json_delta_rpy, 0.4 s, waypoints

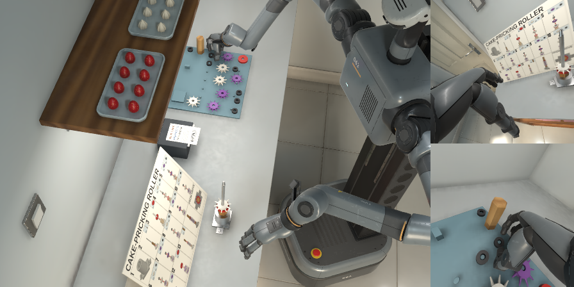R 409 -644 815, 23 6 -97, -3 -100 -7, 17, tips 17 23 107, 26 70 109, 6 43 75, -13 40 67. L 530 301 1049, 1 0 -100, -100 0 -1, 96, tips 17 13 122, 29 -106 123, 6 -107 125, -18 -107 121. Base. Camera 841 835 2437, -16 -53 -83, -96 28 1

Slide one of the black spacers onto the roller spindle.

{"right": {"position": {"x": -0.6, "y": 0.1, "z": -9.4}, "rotation": {"roll": 0.0, "pitch": -0.1, "yaw": 0.0}, "grip": 0.09, "thumb": {"thumb_x": 0.0, "thumb_y": 5.0, "thumb_z": -0.2}, "index": {"index_x": -0.2, "index_y": -7.4, "index_z": -0.3}, "middle": {"middle_x": 0.0, "middle_y": -0.1, "middle_z": 0.0}, "ring": {"ring_x": 0.0, "ring_y": -0.1, "ring_z": 0.0}}, "left": {"position": {"x": 0.0, "y": 0.2, "z": 0.0}}}
